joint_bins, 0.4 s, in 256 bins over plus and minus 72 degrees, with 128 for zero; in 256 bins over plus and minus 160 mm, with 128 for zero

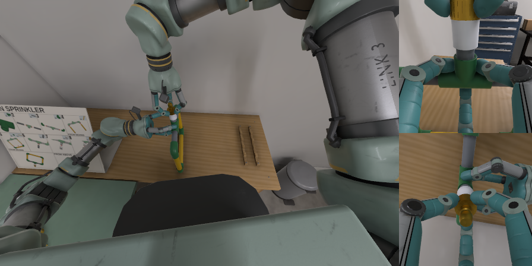R joints 126 1 -117 90 -74 82 166, 451 49 285, 0 0 -100, 46 89 -1, 22, tips 0 -18 146, 17 6 145, -17 12 146. L joints 35 41 -43 99 -60 63 -156, 453 51 203, -3 -100 2, -86 3 50, 29, tips 0 21 145, 19 -10 146, -22 -13 146. Torso joints 377. Base. Head -7 53. Camera 98 -7 603, 60 -7 -80, -12 -99 0

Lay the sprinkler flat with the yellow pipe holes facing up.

128 128 128 128 128 128 128 51 128 107 138 155 133 143 107 149 143 128 128 128 128 128 128 128 26 128 128 128 128 128 128 128 128 128 128 128 128 128 128 128
